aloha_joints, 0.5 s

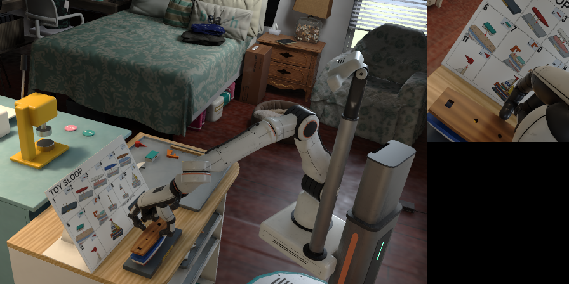R joints -79 25 81 -52 66 53, 272 657 91, -4 0 -100, 91 41 -4, 30, tips 23 31 157, 23 102 158, 9 64 89, -14 61 79, -31 60 72. Torso joints 405. Base. Camera -617 1375 1070, 59 -65 -48, -70 -71 9
[-1.386, 0.441, 1.422, -0.906, 1.145, 0.922, 0.22, 0.023, 0.031, 0.157, 0.023, 0.102, 0.158, 0.009, 0.064, 0.089, -0.014, 0.061, 0.079, -0.031, 0.060, 0.072, 0.405, 0.000, 0.000, 0.000]

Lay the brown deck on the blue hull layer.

[-1.390, 0.445, 1.440, -0.916, 1.123, 0.951, 0.11, 0.023, 0.042, 0.154, 0.024, 0.093, 0.155, 0.009, 0.064, 0.089, -0.014, 0.061, 0.080, -0.031, 0.060, 0.072, 0.405, 0.000, 0.000, 0.000]
